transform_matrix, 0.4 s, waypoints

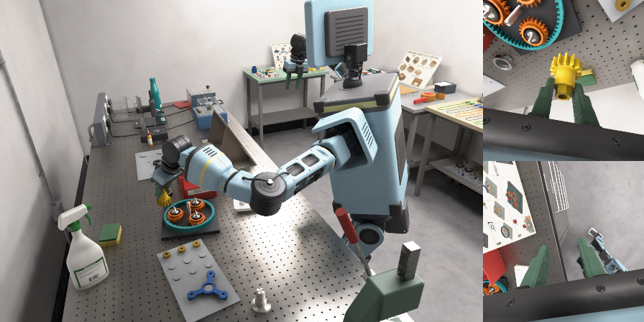R 367 -250 365, 19 -1 -98, -69 -72 -12, 41. L 545 551 203, 48 -3 -88, 5 100 0, 27. Base. Camera -192 1319 833, 43 -78 -46, -89 -46 -5
right matrix: 0.702 -0.688 0.185 0.367 -0.698 -0.716 -0.014 -0.250 0.142 -0.119 -0.983 0.365; gripper: 0.041
left matrix: -0.874 0.053 0.482 0.545 0.046 0.999 -0.027 0.551 -0.483 -0.002 -0.876 0.203; gripper: 0.027
base: 0.000 0.000 0.000

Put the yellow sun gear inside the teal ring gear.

right matrix: 0.702 -0.688 0.185 0.367 -0.698 -0.716 -0.014 -0.250 0.142 -0.120 -0.983 0.365
left matrix: -0.827 0.326 0.458 0.539 0.284 0.945 -0.161 0.433 -0.485 -0.003 -0.874 0.143; gripper: 0.018
